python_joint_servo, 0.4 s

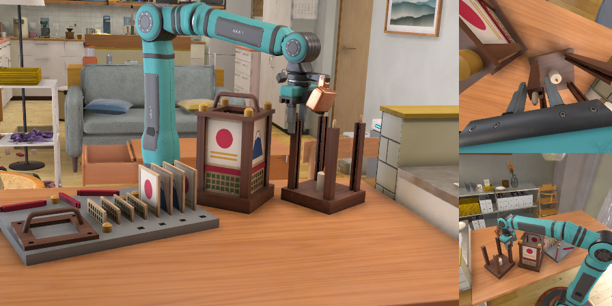R joints -25 -8 108 0 80 7, 523 212 212, 0 0 -100, -30 95 0, 36. Camera 1846 -696 519, -86 45 -24, 46 89 3
arm.servo_j([-0.430, -0.148, 1.887, -0.001, 1.397, 0.128])
arm.gripper.move(0.036)

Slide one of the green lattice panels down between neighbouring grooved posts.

arm.servo_j([-0.420, -0.153, 1.791, -0.001, 1.498, 0.118])
